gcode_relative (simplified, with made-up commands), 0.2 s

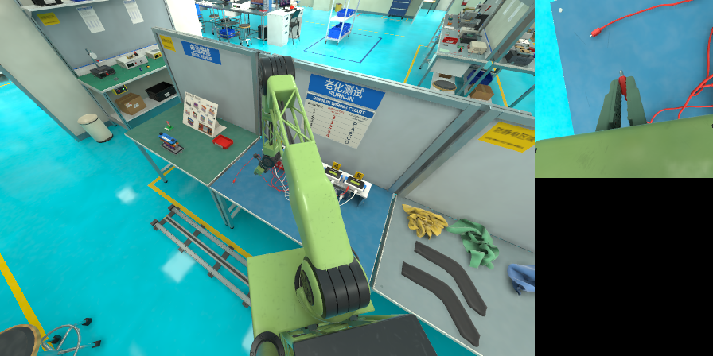R 811 127 128, 31 40 -86, 78 -62 -1, 10. Base. Head -10 52. Camera 14 182 1088, 61 -11 -79, -17 -99 0

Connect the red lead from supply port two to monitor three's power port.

G91 G1 X6.3 Y-43.0 Z8.7 A0.1 B0.2 C-13.6 S0.0
